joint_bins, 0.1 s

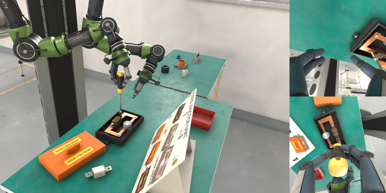R joints -69 7 104 -29 -84 -137, 298 188 228, 0 -3 -100, -94 -35 1, 22, tips 0 -21 145, 12 16 146, -12 20 145. L joints 56 -20 107 40 -109 100, 216 311 102, -26 -31 -91, 78 -63 0, 60, tips 0 39 137, 12 -38 139, -12 -38 139. Torso joints 838. Base. Camera 1154 -188 685, -75 44 -49, 48 87 6

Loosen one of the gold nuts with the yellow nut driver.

129 128 130 133 129 119 15 128 128 128 128 128 128 128 128 128 128 128 128 128 128 128 120 128 128 128 128 128 128 128 128 128 128 128 128 128
